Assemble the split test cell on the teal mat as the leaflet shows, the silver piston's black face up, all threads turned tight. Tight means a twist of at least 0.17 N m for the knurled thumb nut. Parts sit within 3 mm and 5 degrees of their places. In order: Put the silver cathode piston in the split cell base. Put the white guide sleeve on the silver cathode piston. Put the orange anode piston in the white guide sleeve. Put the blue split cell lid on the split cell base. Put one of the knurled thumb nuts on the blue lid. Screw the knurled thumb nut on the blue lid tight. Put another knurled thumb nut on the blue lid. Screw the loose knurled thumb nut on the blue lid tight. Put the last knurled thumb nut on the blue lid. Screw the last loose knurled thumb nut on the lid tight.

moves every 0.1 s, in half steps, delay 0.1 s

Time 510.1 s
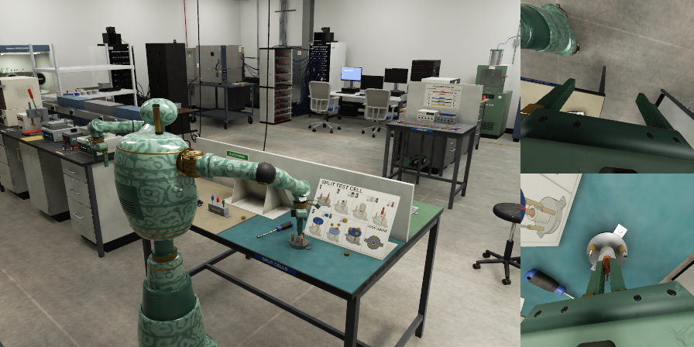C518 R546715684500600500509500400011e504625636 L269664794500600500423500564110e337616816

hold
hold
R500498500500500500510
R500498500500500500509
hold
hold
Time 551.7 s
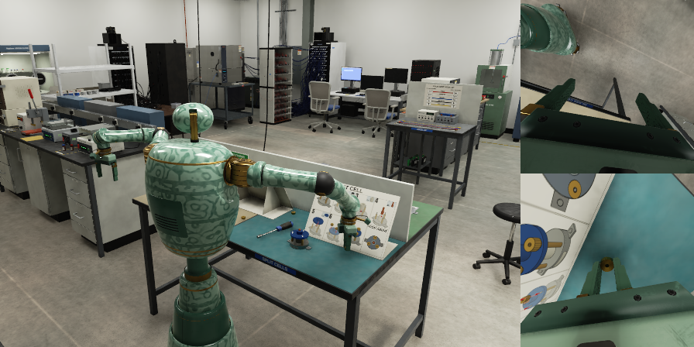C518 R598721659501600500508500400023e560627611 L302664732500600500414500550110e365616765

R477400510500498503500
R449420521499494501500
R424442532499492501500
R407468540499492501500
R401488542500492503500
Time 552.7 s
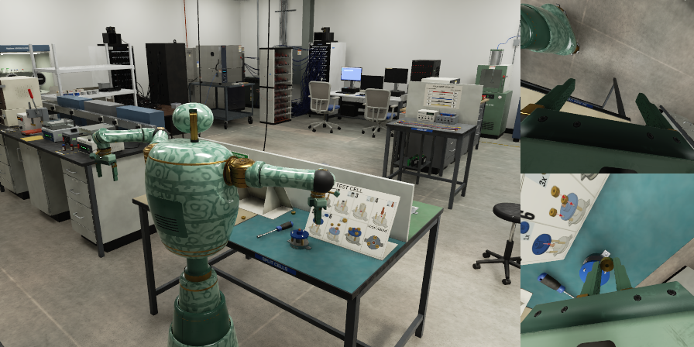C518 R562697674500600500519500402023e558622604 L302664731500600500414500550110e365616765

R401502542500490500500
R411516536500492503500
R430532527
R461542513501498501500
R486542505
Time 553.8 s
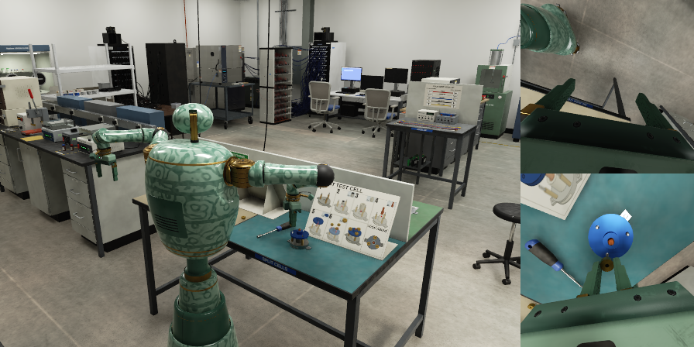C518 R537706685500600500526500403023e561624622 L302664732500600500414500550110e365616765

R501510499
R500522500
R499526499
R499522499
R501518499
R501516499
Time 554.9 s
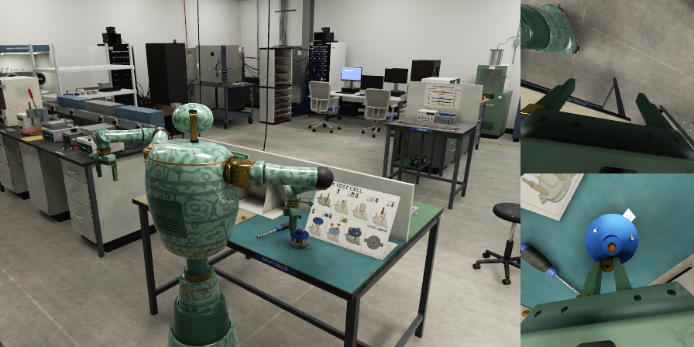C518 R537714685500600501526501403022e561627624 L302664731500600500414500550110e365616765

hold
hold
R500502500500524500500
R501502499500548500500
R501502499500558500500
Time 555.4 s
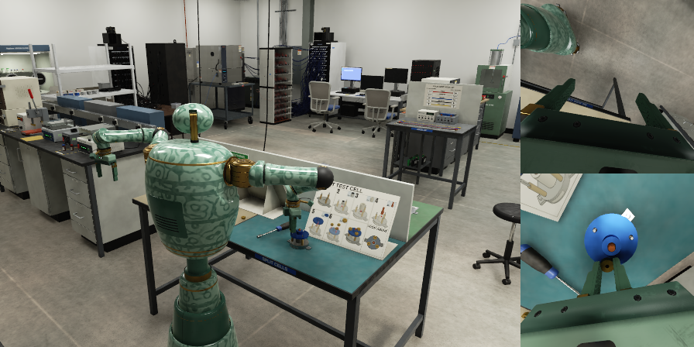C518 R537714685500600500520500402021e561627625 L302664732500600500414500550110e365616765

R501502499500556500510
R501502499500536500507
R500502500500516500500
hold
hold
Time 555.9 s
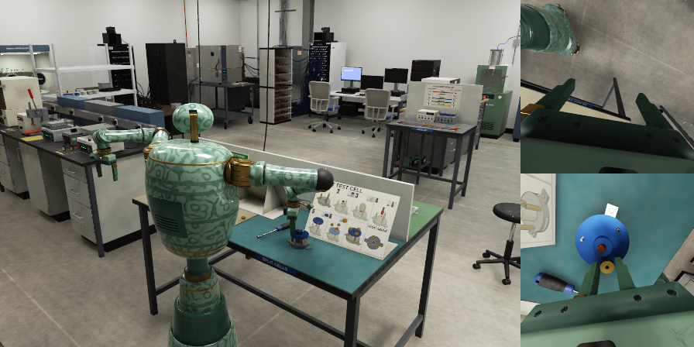C518 R537715685500600500483500401028e561628624 L302664731500600500414500550110e365616765

R500502500
R499504499
R490504501
R480500502
R482498497
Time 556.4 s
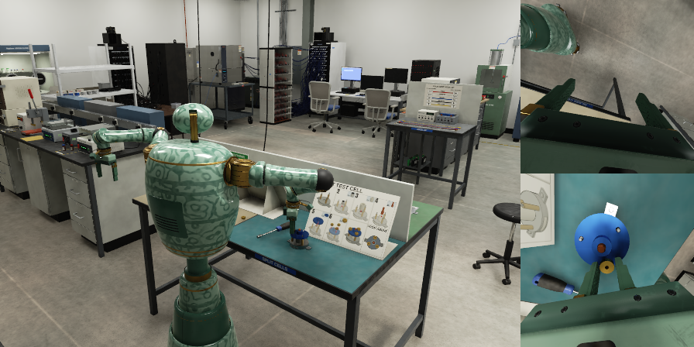C518 R537715685500600500483500402028e561629624 L302664731500600501414500550110e365616765

R495498491
R521500487
R540500488
R537500499
R515500511
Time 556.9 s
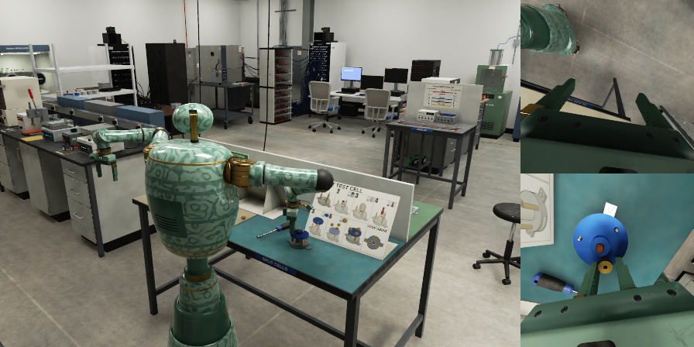C518 R538715684500600501483501401029e561629622 L302664732500600500414500550110e365616765

R483500517e501496531
R461500513
R465498499
R485498486
R517500480
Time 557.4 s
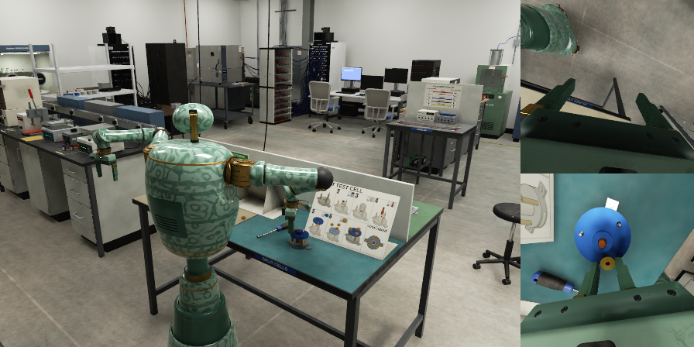C518 R535715686500600500483500401028e561628626 L302664731500600500414500550110e365616765

R539500487
R535500501
R513500512
R482500516
R461500510
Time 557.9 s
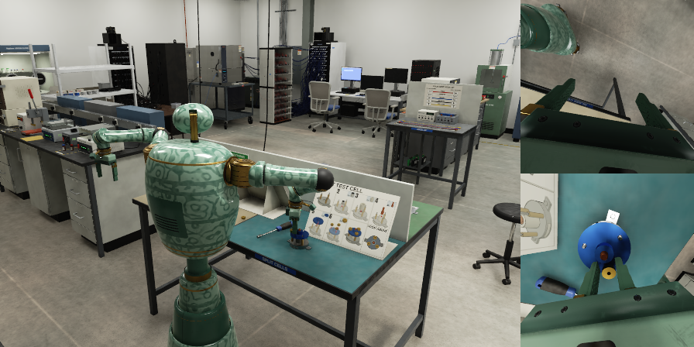C518 R540715685500600500483500401028e561628623 L302664731500600501414500550110e365616765

R465498499
R487498488
R518500481
R541500486
R534500499
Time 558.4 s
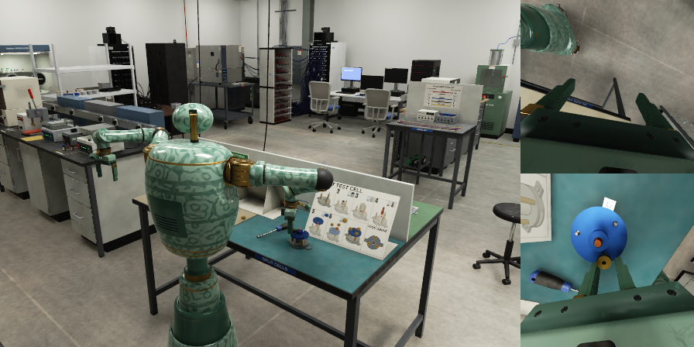C518 R536715684500600500483500401029e561628624 L302664732500600500414500550110e365616765

R513500512
R483500517
R461500510
R465498499
R485498486
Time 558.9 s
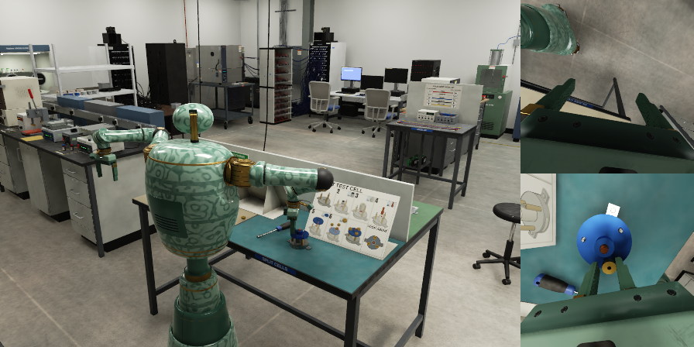C518 R537715685500600500483500402029e561629626 L302664731500600501414500550110e365616765

R518500481
R539500487
R537500499
R515500511
R483498517
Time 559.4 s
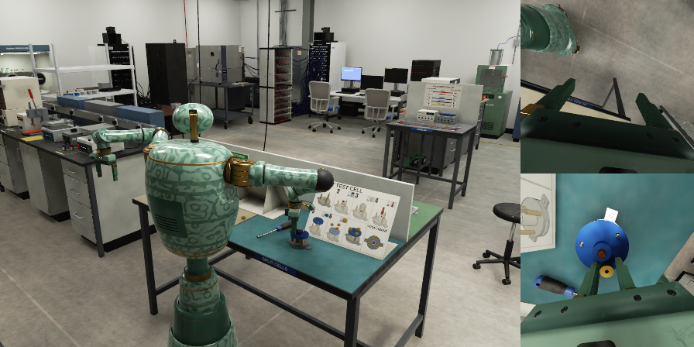C518 R540715684500600500483500401028e561628622 L302664732500600500414500550110e365616765

R460498512
R465498499
R485498486
R518500481
R539500487
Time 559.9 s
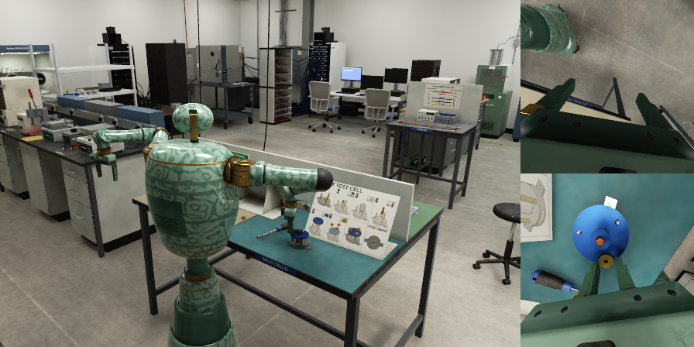C518 R535715685500600500483500402028e561629625 L302664732500600500414500550110e365616765

R534500499
R513500512
R483500517e501496531
R461500510
R465498499
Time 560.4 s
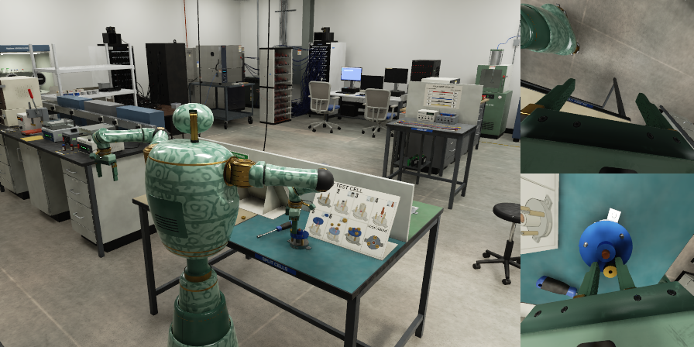C518 R539715685500600500483500402029e561628625 L302664731500600501414500550110e365616765

R484498488
R517500480
R541500486
R537500499
R513500512
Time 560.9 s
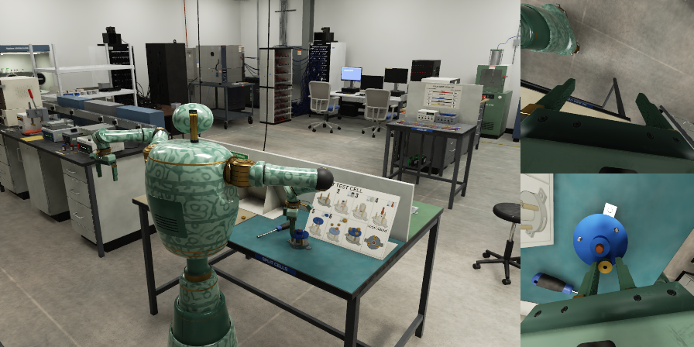C518 R538715684500600500483500401029e561628623 L302664732500600500414500550110e365616765

R482500519
R461500510
R466498498
R485498486
R518500481
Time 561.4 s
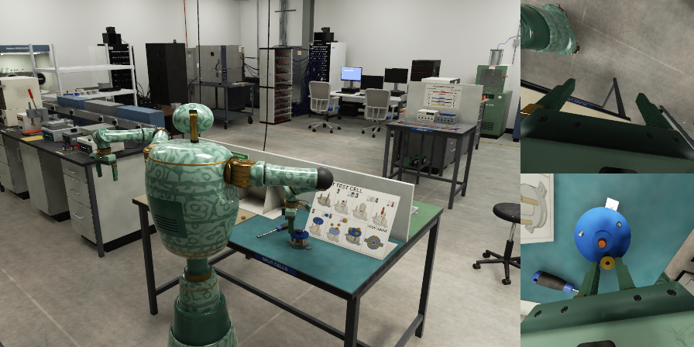C518 R535715686500600500483500402028e561628626 L302664732500600500414500550110e365616765

R539500487
R535500501
R513500512
R483498517
R461498510
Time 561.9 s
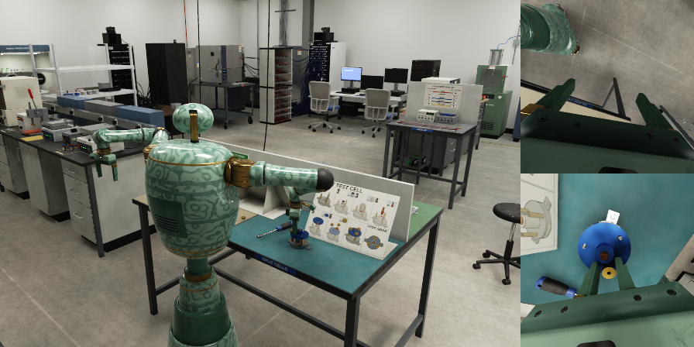C518 R540715685500600500483500401028e561628624 L302664731500600501414500550110e365616765

R466498498
R485498486
R517500483
R539500487
R537500499
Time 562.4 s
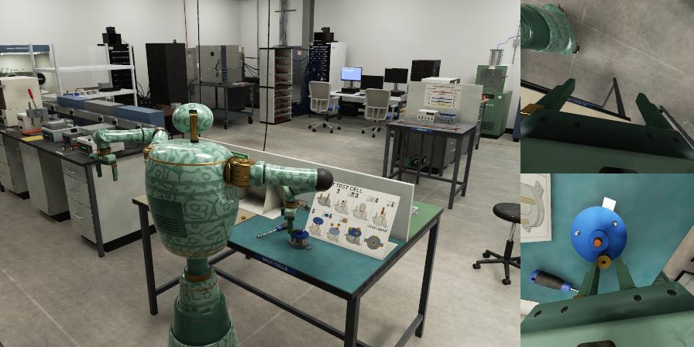C518 R536715684500600500483500401029e561628624 L302664732500600500414500550110e365616765

R518500511
R505500514
hold
hold
hold
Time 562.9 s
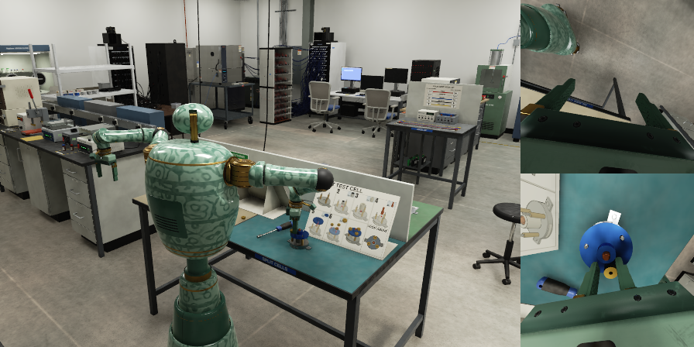C518 R541715685500600500483500402029e561628624 L302664731500600501414500550110e365616765

R477498507
R457498509
R463498501
R485500486
R518500481
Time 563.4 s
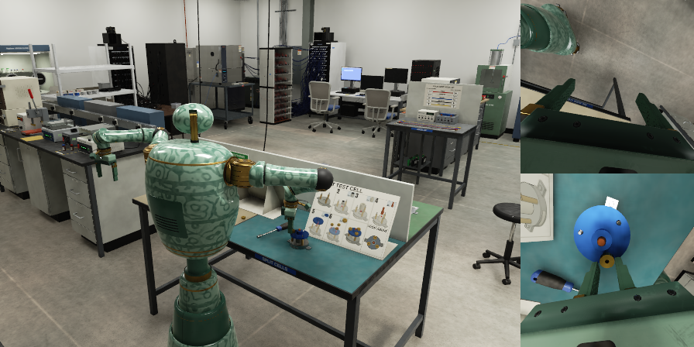C518 R535715685500600500483500402028e561629626 L302664732500600500414500550110e365616765

R539500487
R534500499
R513500512
R483498517e501496528
R461498510
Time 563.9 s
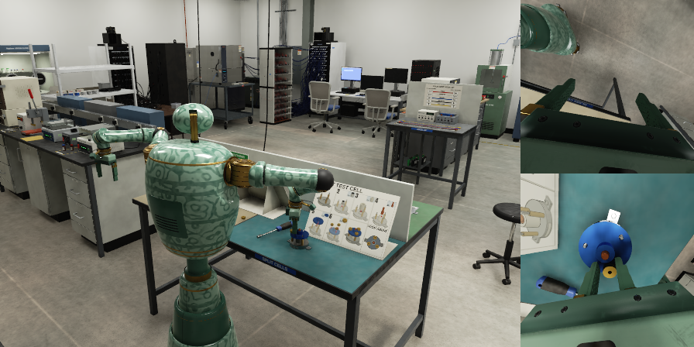C518 R540715685500600500483500402029e561628623 L302664731500600501414500550110e365616765

R466498498
R485498486
R517500483
R539500487
R537500499
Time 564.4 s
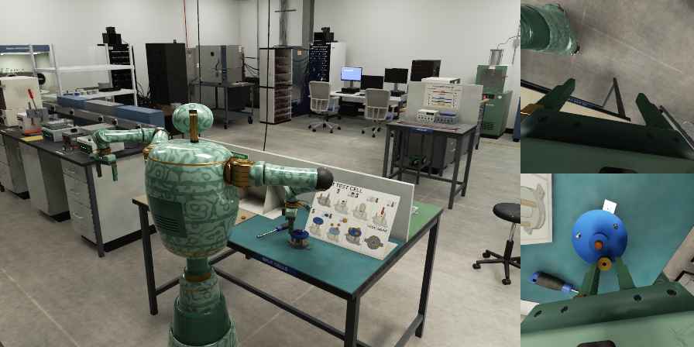C518 R537715684500600500483500401029e561628624 L302664732500600500414500550110e365616765

R515500511
R483500517
R460500512
R465498499
R485498486
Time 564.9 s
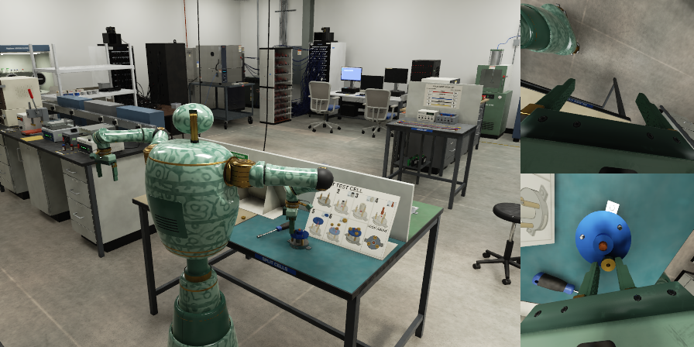C518 R535715686500600500483500401029e561628626 L302664731500600501414500550110e365616765

R517500480
R539500487
R535500501
R515500511
R482500516
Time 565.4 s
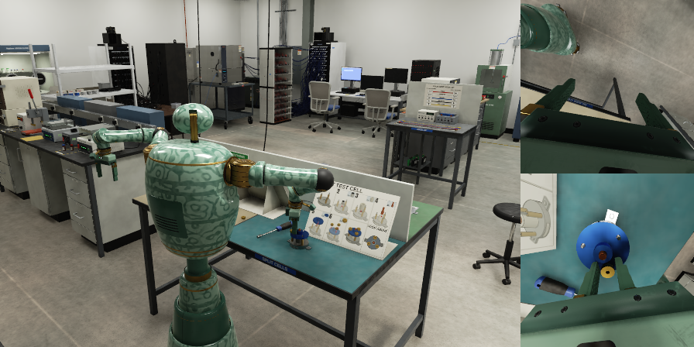C518 R540715684500600500483500401028e561628622 L302664731500600501414500550110e365616765

R461500513
R466498504
R486498496
R506500492
R519500491
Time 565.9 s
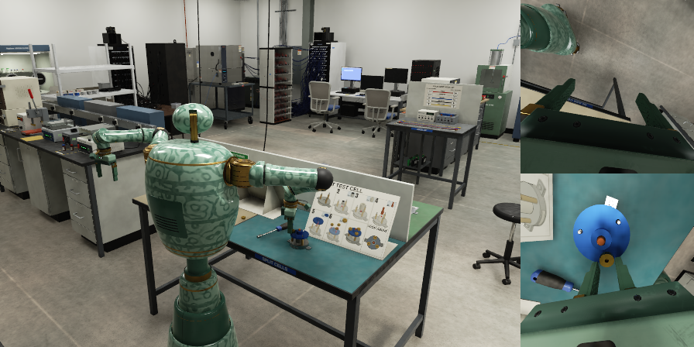C518 R535715685500600500483500402028e561629626 L302664732500600500414500550110e365616765

R517500495
hold
hold
hold
R487498501
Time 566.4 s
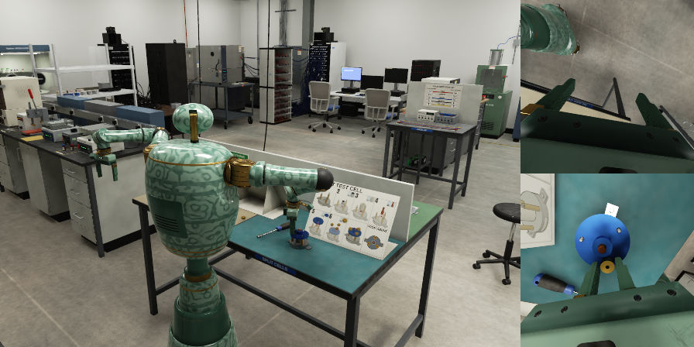C518 R537715685500600500483500402028e561628624 L302664732500600500414500550110e365616765

R479498500
R482500497
R496500493
R522500489
R540500488
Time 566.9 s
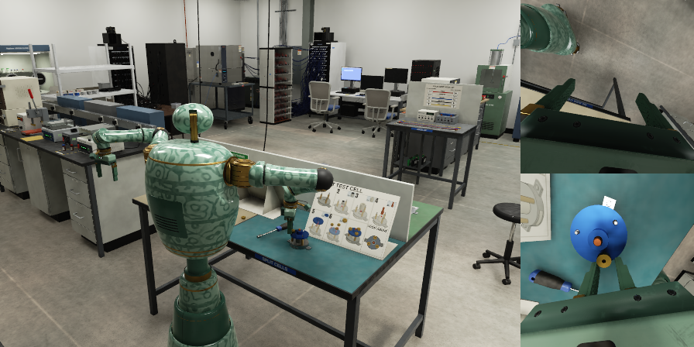C518 R535715684500600500483500401029e561629625 L302664732500600500414500550110e365616765

R536500498
R513498512
R482498519e501496528
R461500513
R465498499
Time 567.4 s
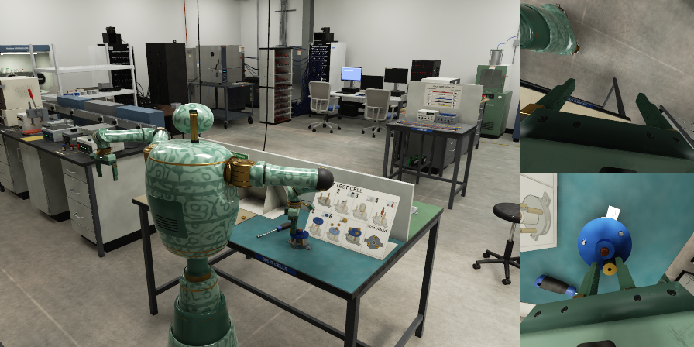C518 R538715685500600500483500402029e561628625 L302664731500600501414500550110e365616765

R485498486
R518500481
R541500486
R536500498
R513500512
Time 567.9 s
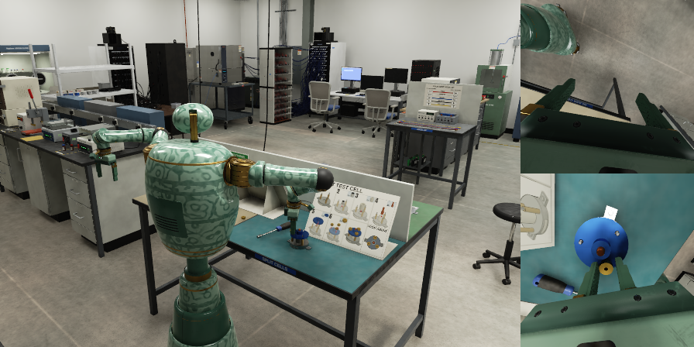C518 R539715684500600500483500401029e561628623 L302664732500600500414500550110e365616765

R483500517
R461500510
R465498499
R485498486
R518500481
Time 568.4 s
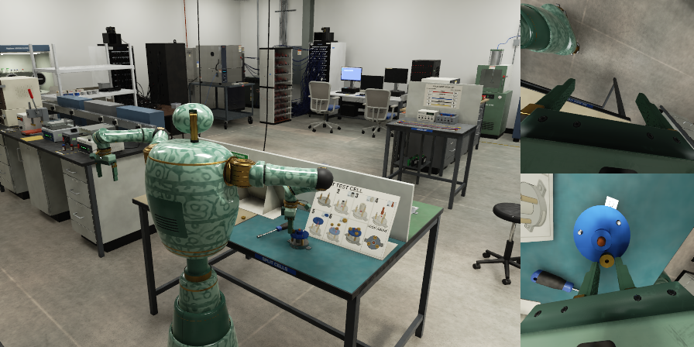C518 R535715685500600500483500402028e561628626 L302664732500600500414500550110e365616765

R541500486
R535500501
R513500512
R483500517
R461500510
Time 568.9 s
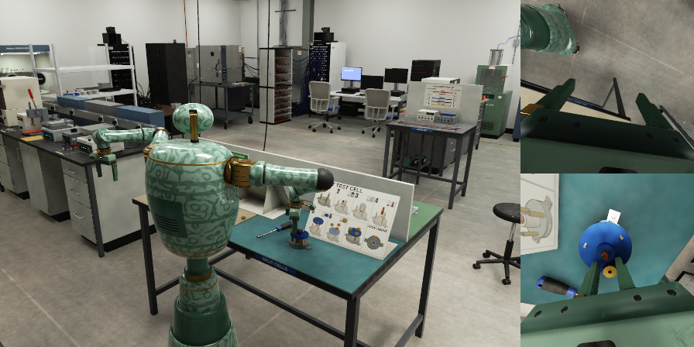C518 R540715685500600500483500402029e561628623 L302664731500600501414500550110e365616765

R465498499
R485498486
R518498481
R539500487
R535500501
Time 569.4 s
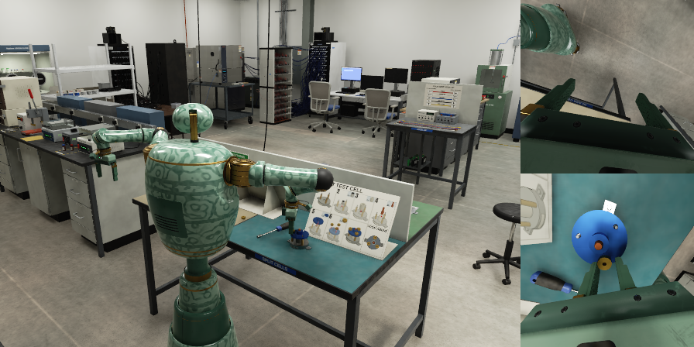C518 R537715684500600500483500401030e561628624 L302664732500600500414500550110e365616765

R513500512
R483498517e501496528
R461500510
R465498499
R484498488
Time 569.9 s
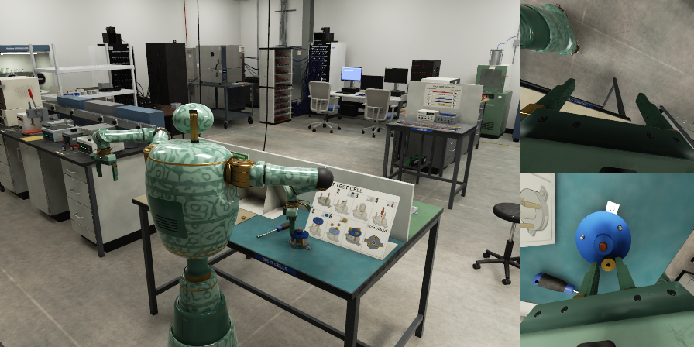C518 R536715686500600500483500402029e561628626 L302664731500600500414500550110e365616765

R518500481
R541500486
R536500498
R515500511
R483500517
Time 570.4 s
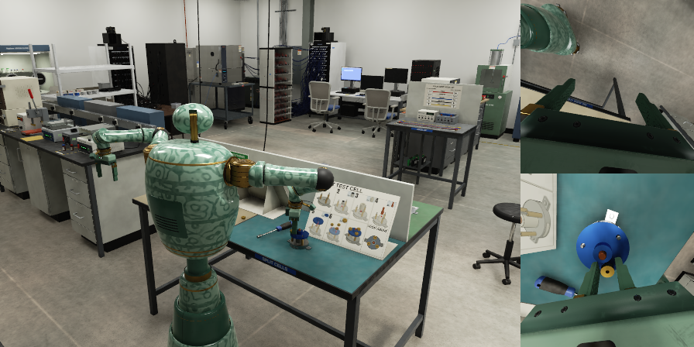C518 R540715684500600500483500401028e561627623 L302664731500600501414500550110e365616765

R461500513
R464498505
R483498496
R505498493
R517500493500492500500
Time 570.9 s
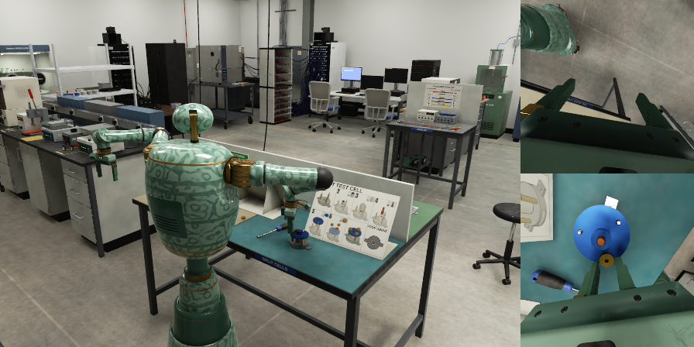C518 R535715685500600500483500401028e561628626 L302664732500600500414500550110e365616765

R517500495500454500500
R507500499500420500500
R501500501500436500500
R500498500
hold
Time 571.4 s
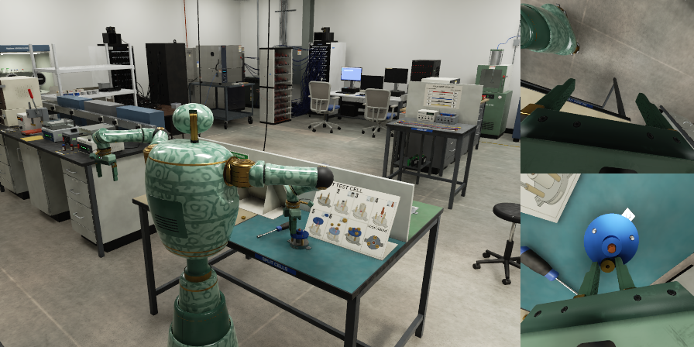C518 R537715685500600500524500403028e561627625 L302664732500600500414500550110e365616765

hold
R500500500500500500487
hold
R499500499
hold
R499500499500506500500
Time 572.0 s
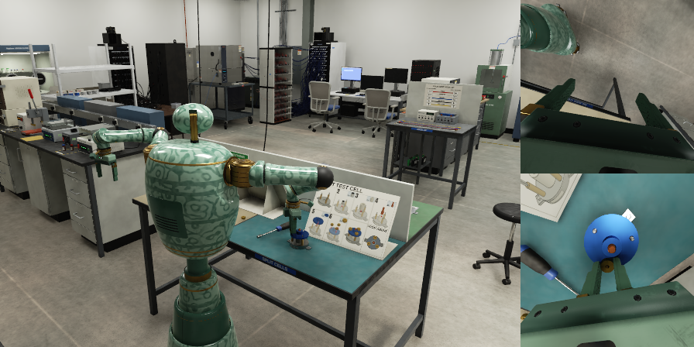C518 R537715685500600500524500403023e561627625 L302664732500600500414500550110e365616765

R499500499500538500490
R500500500500574500500
R501500499500592500500e499506499
R501500499500598500500
R501500499500598500500
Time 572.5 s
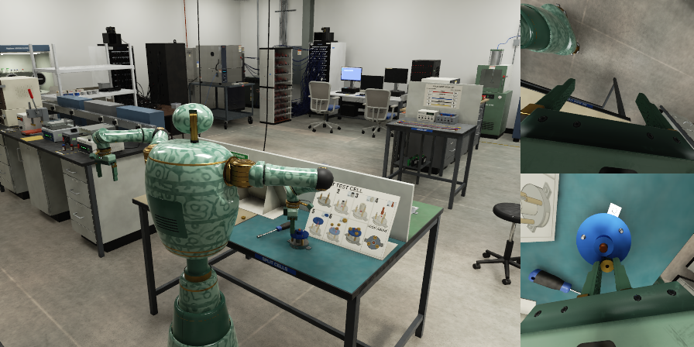C518 R537715685500600500481500402022e561628625 L302664731500600500414500550110e365616765

R500500500499594499500
R500500500499558499500
R500500500501522499500
hold
hold
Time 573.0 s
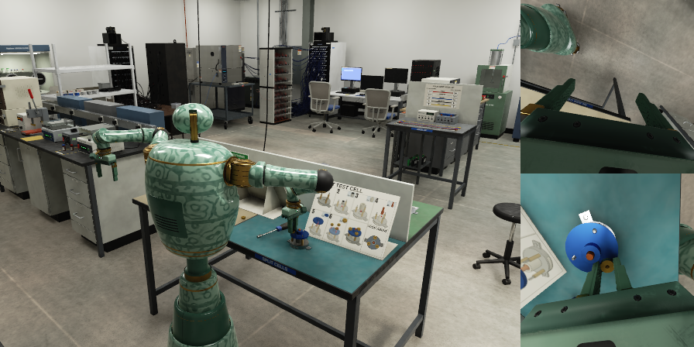C518 R537715685500600500428500431022e561630623 L302664732500600500414500550110e365616765

R500500500500500500510
hold
hold
hold
R499496499
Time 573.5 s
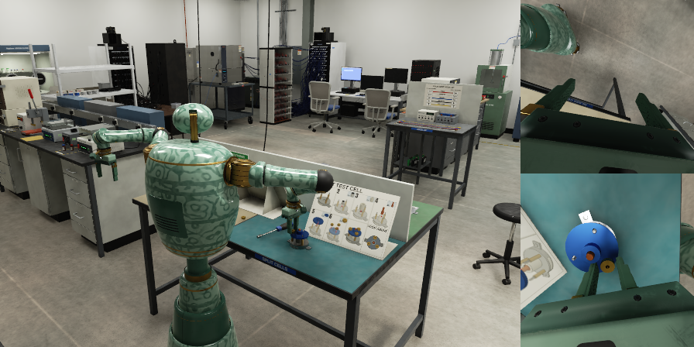C518 R538715685500600500428500431032e561630623 L302664732500600500414500550110e365616765

R499480499
R499462501500498500528
R495448507
R488444513500494500500
R465462539500484500500
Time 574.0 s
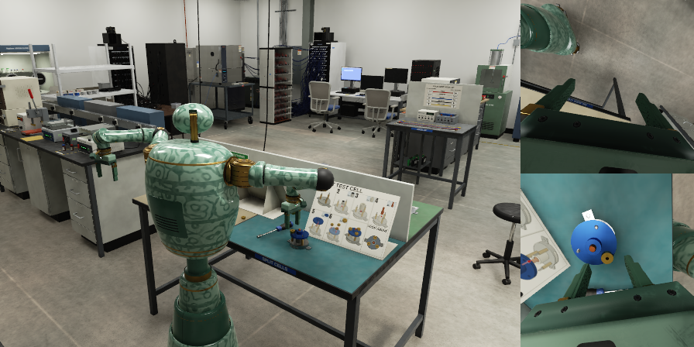C518 R537707685500600500429500430060e561627622 L302664731500600501414500550110e365616765

R442484567500472500500
R430498583499466501500e491498614
R425500587499464501500
R425500587500464500500
R424500583501466501500
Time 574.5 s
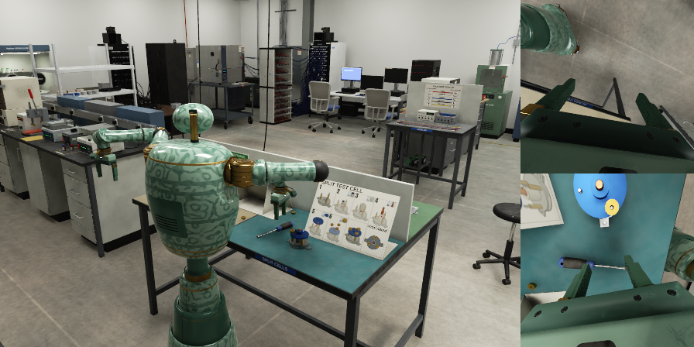C518 R521704704500600499450499414060e560626644 L302664732500600500414500550110e365616765

R425500585503466500500
R428500585503466500500
R427500586501464501500
R425498585501464501500
R425498585501464501500
